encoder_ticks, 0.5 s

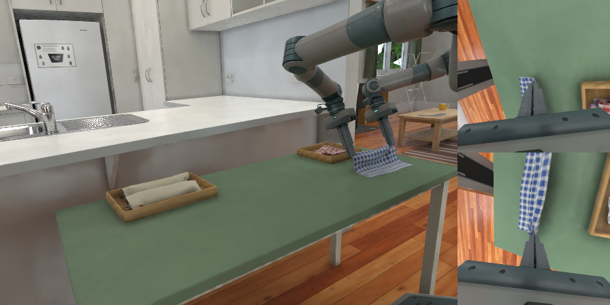R joints 67 46 -91 96 93 -90 -38, 481 -283 76, -44 3 -90, 90 -5 -44, 2. L joints 81 6 -112 78 110 -75 -27, 494 -28 76, -43 2 -90, 90 -5 -43, 2. Torso joints 739. Base. Camera -260 1013 413, 82 -51 -25, -54 -84 -5
2814,2570,1014,3135,3107,1024,1621,2,2965,2118,774,2940,3299,1190,1746,2,739,0,0,2048

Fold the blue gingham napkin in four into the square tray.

2800,2525,1013,3029,3102,1027,1559,4,2934,2085,767,2820,3311,1174,1665,2,738,0,0,2048
